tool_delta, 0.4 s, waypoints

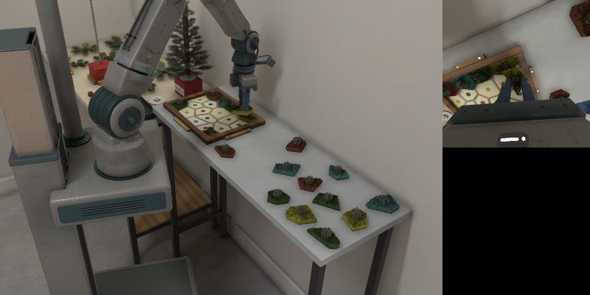R 71 761 1399, 0 100 -1, 30 -1 -95, 21. Camera 1621, 0 55 83, 100 1 0

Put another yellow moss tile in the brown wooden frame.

R439363499500500510497
